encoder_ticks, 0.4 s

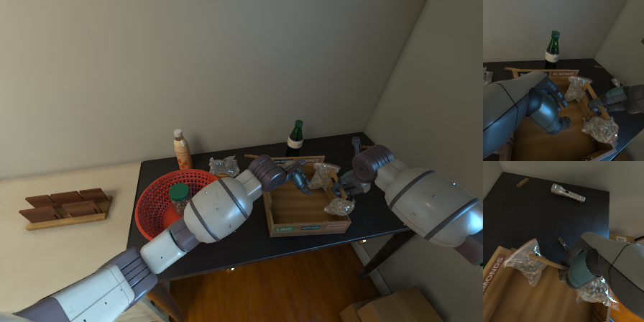R joints 57 42 -57 90 45 -79 124, 750 -231 849, 17 55 -82, 24 -83 -51, 0, tips 21 53 151, 30 65 153, 7 58 149. L joints 39 17 -42 99 24 -62 76, 695 -105 896, 1 -69 -73, -96 -21 18, 24, tips 21 -36 153, 30 -80 155, 6 -80 155. Torso joints 545. Base. Head 12 44. Camera 137 18 1528, 70 15 -69, 21 -98 0
2696,2528,1403,3076,2563,1148,3462,0,21,53,151,30,65,153,7,58,149,2496,2241,1575,3180,2318,1343,2914,24,21,-36,153,30,-80,155,6,-80,155,545,0,0,2048,2185,2548

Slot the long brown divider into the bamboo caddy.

2702,2538,1404,3080,2585,1156,3461,29,21,28,154,30,82,154,6,87,155,2528,2271,1601,3236,2376,1238,2915,26,21,-35,154,29,-81,155,6,-81,154,545,0,0,2048,2184,2548
